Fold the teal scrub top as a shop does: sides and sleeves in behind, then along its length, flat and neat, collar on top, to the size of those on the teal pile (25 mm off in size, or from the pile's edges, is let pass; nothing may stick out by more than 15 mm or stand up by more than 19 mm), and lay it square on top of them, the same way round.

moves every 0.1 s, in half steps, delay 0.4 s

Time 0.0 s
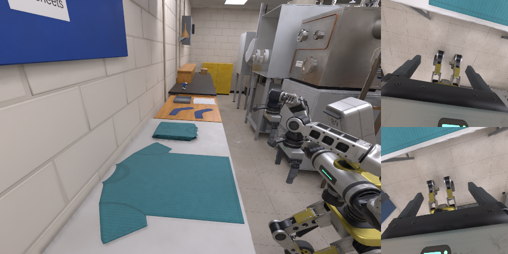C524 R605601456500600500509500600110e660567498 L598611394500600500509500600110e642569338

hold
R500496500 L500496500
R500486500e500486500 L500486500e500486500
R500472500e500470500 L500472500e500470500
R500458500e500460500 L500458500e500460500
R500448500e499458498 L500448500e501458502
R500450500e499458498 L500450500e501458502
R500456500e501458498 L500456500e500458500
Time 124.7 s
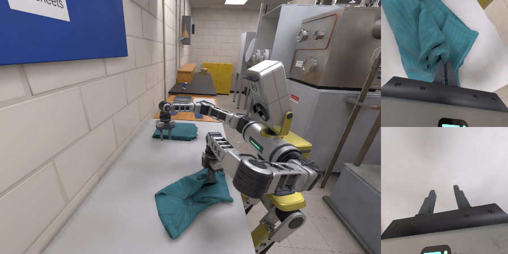C524 R464632495500600500590500544044e526588531 L527639411500600500540500409004e543575341

R496500455496502499500
R497500453496504499500
R496500449
R495500444496504499500
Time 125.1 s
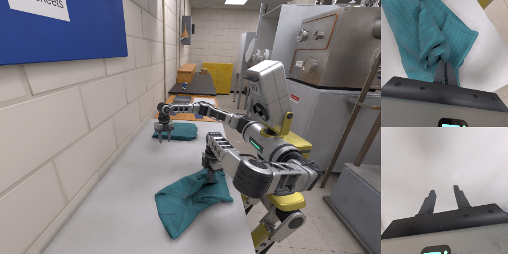C524 R463632487501600499591500542044e523588527 L527639411500600500540500409004e543575341

R495500438496504499500
R496500434497504497500
R495500430497504497500
R497500426496506499500
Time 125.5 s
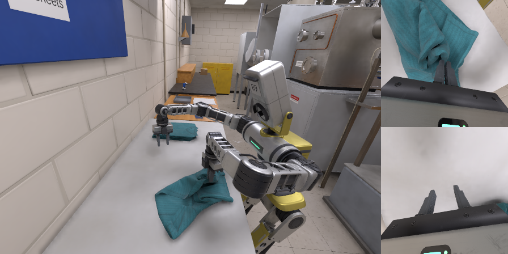C524 R463632476501600496592500540044e520588521 L527639411500600500540500409004e543575341

R496500422494506500500
R496500420494506498500
R497500416494506498500
R499502412494506498500
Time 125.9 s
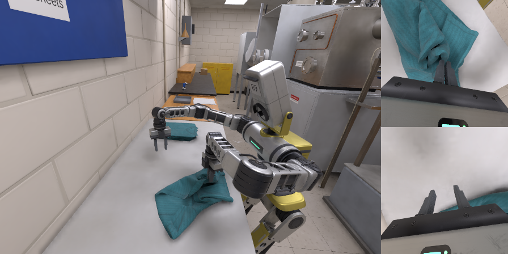C524 R462632462503600494593499537044e515588512 L527639411500600500540500409004e543575341

R504506409494506498500
R510510407492506498500
R515512406492508500500
R519514408494508500500
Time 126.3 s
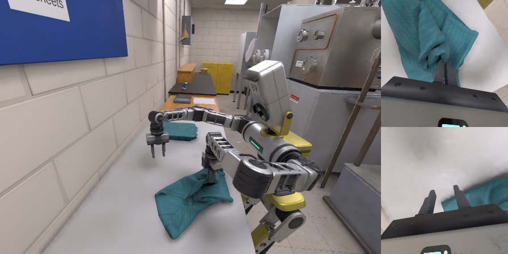C524 R461632447504599490594500533044e512588500 L527639411500600500540500409004e543575341

R522518411494506498500
R523520413494506498500
R522520417494506498500
R522520423496506501500
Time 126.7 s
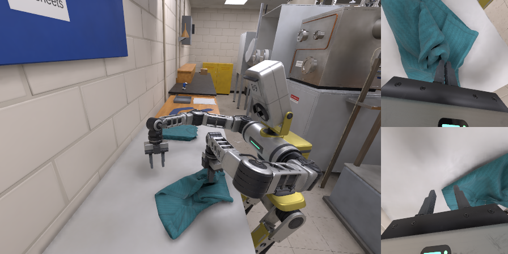C524 R463634424505599484596500528044e510589487 L527639411500600500540500409004e543575341

R521522427
R522524431500502500500
R524524432
R526526433500502500500
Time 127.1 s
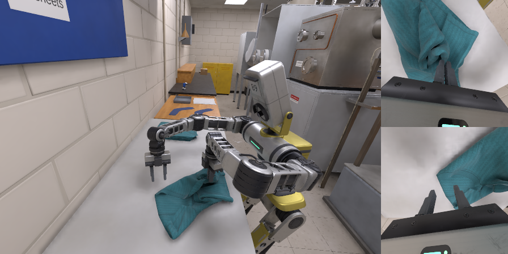C524 R468638408505598481597499524044e510591474 L527639411500600500540500409004e543575341

R524528438
R522530446
R519532456
R514530465
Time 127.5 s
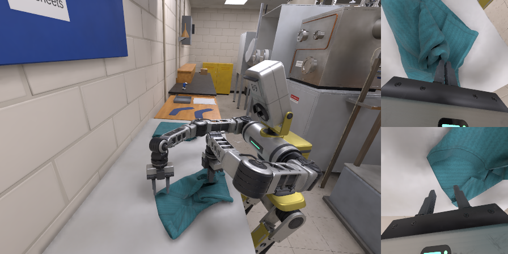C524 R473643391505598480598499522044e513594461 L527639411500600500540500409004e543575341

R509528476
R506528485499502502500
R502528492
R501530496
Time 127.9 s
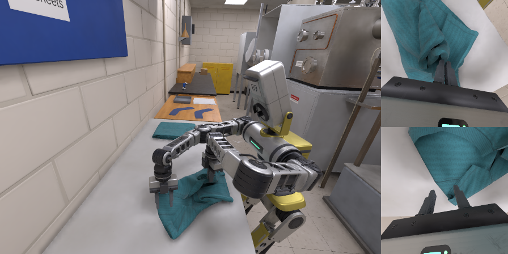C524 R478650380505598480598500521044e518597450 L527639411500600500540500409004e543575341

R501532498
R500530500
R499518502
hold
